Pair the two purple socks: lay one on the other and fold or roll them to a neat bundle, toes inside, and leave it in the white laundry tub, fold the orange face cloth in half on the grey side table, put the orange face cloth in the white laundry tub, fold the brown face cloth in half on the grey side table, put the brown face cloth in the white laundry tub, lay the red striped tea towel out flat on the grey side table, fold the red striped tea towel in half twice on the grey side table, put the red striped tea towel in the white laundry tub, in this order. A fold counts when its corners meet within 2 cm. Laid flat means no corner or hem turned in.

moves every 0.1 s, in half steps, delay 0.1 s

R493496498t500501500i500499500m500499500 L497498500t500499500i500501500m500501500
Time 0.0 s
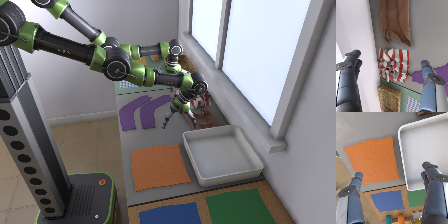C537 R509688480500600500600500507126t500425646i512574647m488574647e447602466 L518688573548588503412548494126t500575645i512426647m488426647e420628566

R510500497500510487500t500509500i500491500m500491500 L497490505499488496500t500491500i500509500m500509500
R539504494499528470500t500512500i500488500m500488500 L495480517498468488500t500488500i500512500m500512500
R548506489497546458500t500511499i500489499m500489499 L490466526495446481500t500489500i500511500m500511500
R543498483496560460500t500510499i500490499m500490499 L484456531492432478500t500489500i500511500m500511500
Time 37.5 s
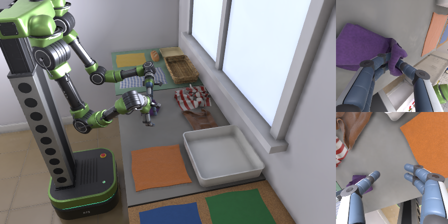C537 R476703512529594519472527408052t500465645i512535646m488534646e388704509 L468721578501576435502435424000t500512646i512495648m488496647e381699626

L498532561459504500500
L500524544470502498500
L498516530482502499500
L497508515490500500500
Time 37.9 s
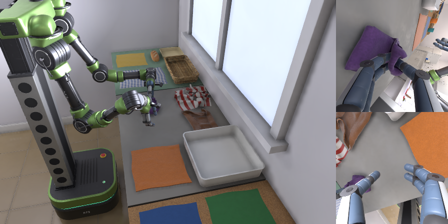C537 R476703512529594519472527408052t500465645i512535646m488534646e388704509 L468726589500557418500418443000t500512646i512495648m488496647e383698631

hold
hold
hold
L498498501t500484493i500512494m500511495
L498496504t500491495i500505496m500503497
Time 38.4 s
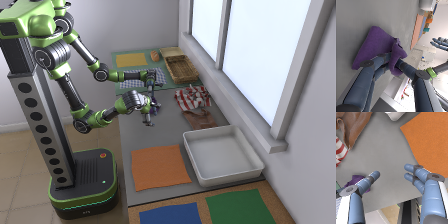C537 R476703512529594519472527408052t500465645i512535646m488534646e388704509 L468727591500553415500415447000t500512646i512495648m488497647e384697632

L499496506t500504498i500490498m500489499
L498494507t500514500i500484499m500480500
L498492507t500516501i500479500m500479500
L498486510503498500500i500485500m500486500
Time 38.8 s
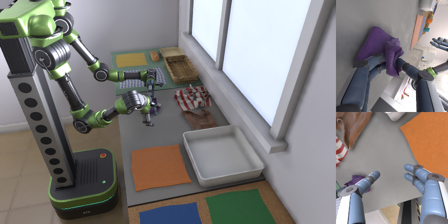C537 R476703512528594519472527408052t500465645i512535646m488534646e388704509 L468727592500553415500415447019t500520645i512485646m488483647e384697633

L497472518506494501500t500504500i500493500
L496456529511488501500t500502500i500496500m500496500
L491444549518482503500t500510499i500490500m500490500
L481442569525478505500t500518499i500482500m500482500
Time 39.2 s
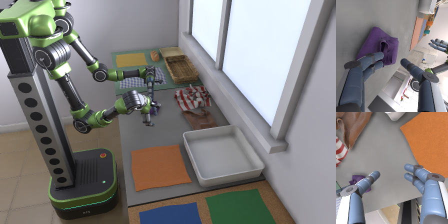C537 R476703512528594519472527408052t500465645i512535646m488534646e388704509 L468723594502556417502417445037t500528646i512474646m488473646e382698633

L470446594533472509500t500524500i500476500m500476500
L460452612537466511500t500526500i500474500m500474500
L453458626541462513500t500523500i500473500m500475500
L449460631544460513500t500515500m500482500
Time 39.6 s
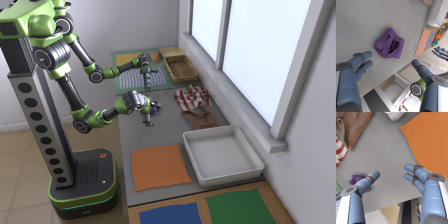C537 R476703512528594519472527408052t500465645i512535646m488534646e388704509 L463714611513571431518430431095t500557646i512445647m488445647e374701635

L449462634545462515500t500510500
L449464634545462515500
L451464633545462515500t500502500
L451466627544464513500
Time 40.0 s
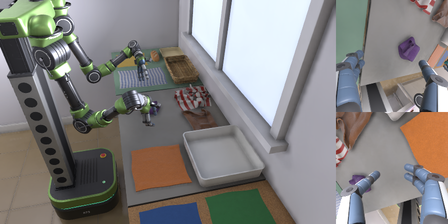C537 R476703512529594519472527408052t500465645i512535646m488534646e388704509 L455708634520587455539451422123t500570646i512431647m488431647e367703637

L459470605537470511500
L468478578529478510500
L482488545518486506500
hold
